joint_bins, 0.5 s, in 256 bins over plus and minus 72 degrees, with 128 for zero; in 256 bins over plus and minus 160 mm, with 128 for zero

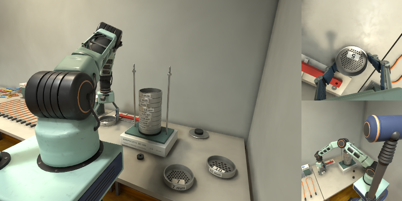R joints -12 63 25 72 -29 52 5, 577 274 24, 0 0 -100, -62 78 0, 107. Torso joints 345. Base. Camera -240 -299 465, 90 31 -31, 33 -94 2

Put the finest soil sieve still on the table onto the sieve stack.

139 112 134 137 130 136 123 176 128 128 128 128
